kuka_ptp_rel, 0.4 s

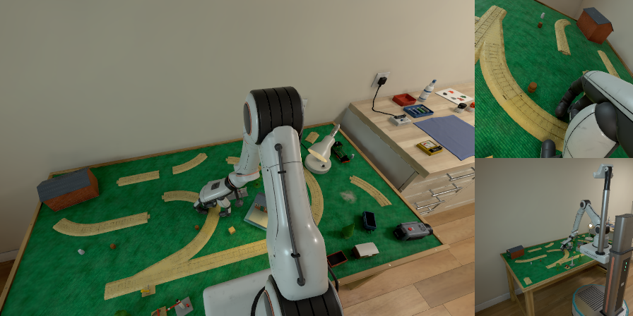R joints 5 44 116 -96 -47 57, 507 106 743, -13 6 -99, 38 93 0, 31, tips 25 31 155, 23 101 157, 9 64 89, -14 61 80, -31 59 72. Torso joints 551. Base. Head -16 47. Camera 18 135 1617, 66 -19 -73, -27 -96 0

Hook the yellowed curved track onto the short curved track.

GRIP(37.1)
SET_thumb({thumb_x -1.2, thumb_y -2.7, thumb_z 2.5})
SET_index({index_x -0.7, index_y 1.2, index_z 1.2})
